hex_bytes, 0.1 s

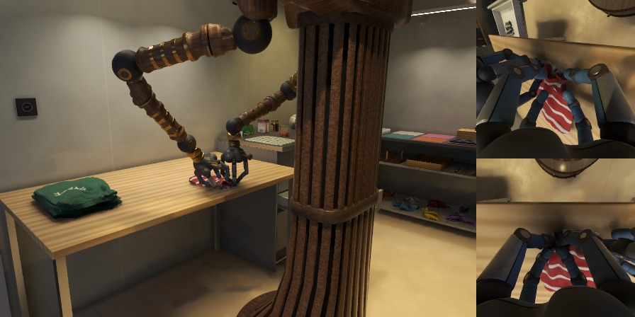R -20 493 1646, 0 100 0, -100 0 -1, 8, tips 0 -15 173, 13 -2 173, 0 12 172, -12 -3 171. L -92 469 1574, 46 75 48, 14 47 -87, 53, tips 0 36 179, 36 0 179, 0 -36 179, -36 0 179. Base. Camera 1319, 0 22 98, 100 0 0

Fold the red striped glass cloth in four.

800802809800800800FFF8008008008008008008008008008008008007F680178E79A7967FDB7E80080C8088167FE7FF8027EA8007EA7FE7FF800800800
